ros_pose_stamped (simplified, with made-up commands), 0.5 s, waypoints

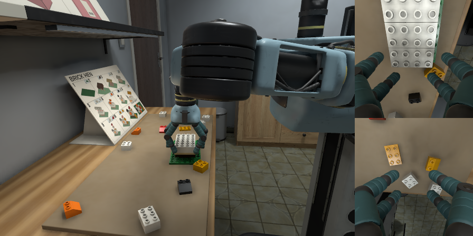R 407 -210 909, 0 0 -100, 12 -99 0, 44, tips 19 -30 131, 19 30 131, -19 30 130, -19 -29 131. L 385 109 865, 3 1 -100, -99 -10 -3, 86, tips 19 49 130, 19 -53 130, -19 -31 130, -19 31 130. Base. Camera 285 691 1157, 19 -93 -32, -98 -19 -4
right_pose: {position: {x: 0.4070, y: -0.2105, z: 0.9090}, orientation: {x: 0.998, y: 0.059, z: -0.001, w: 0.001}}
right_gripper: {position: 0.0437}
right_thumb: {thumb_x: 0.0190, thumb_y: -0.0296, thumb_z: 0.1310}
right_index: {index_x: 0.0186, index_y: 0.0303, index_z: 0.1307}
right_middle: {middle_x: -0.0186, middle_y: 0.0299, middle_z: 0.1305}
right_ring: {ring_x: -0.0186, ring_y: -0.0294, ring_z: 0.1308}
left_pose: {position: {x: 0.3847, y: 0.1093, z: 0.8653}, orientation: {x: -0.741, y: 0.671, z: -0.007, w: 0.012}}
left_gripper: {position: 0.0860}
left_thumb: {thumb_x: 0.0188, thumb_y: 0.0489, thumb_z: 0.1300}
left_index: {index_x: 0.0186, index_y: -0.0533, index_z: 0.1305}
left_middle: {middle_x: -0.0186, middle_y: -0.0312, middle_z: 0.1297}
left_ring: {ring_x: -0.0186, ring_y: 0.0308, ring_z: 0.1297}
base: {forward: 0.0000, left: 0.0000, turn_left: 0.000}

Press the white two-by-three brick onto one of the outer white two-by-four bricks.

right_pose: {position: {x: 0.4069, y: -0.2102, z: 0.9088}, orientation: {x: 0.998, y: 0.059, z: -0.001, w: 0.001}}
right_index: {index_x: 0.0186, index_y: 0.0302, index_z: 0.1308}
right_middle: {middle_x: -0.0186, middle_y: 0.0298, middle_z: 0.1305}
right_ring: {ring_x: -0.0186, ring_y: -0.0301, ring_z: 0.1309}
left_pose: {position: {x: 0.4020, y: 0.2012, z: 0.8873}, orientation: {x: -0.799, y: 0.602, z: -0.002, w: 0.007}}
left_gripper: {position: 0.0757}
left_thumb: {thumb_x: 0.0188, thumb_y: 0.0462, thumb_z: 0.1308}
left_index: {index_x: 0.0186, index_y: -0.0457, index_z: 0.1314}
left_middle: {middle_x: -0.0186, middle_y: -0.0452, middle_z: 0.1307}
left_ring: {ring_x: -0.0186, ring_y: 0.0460, ring_z: 0.1314}
base: {forward: -0.0001, left: 0.0001, turn_left: 0.000}
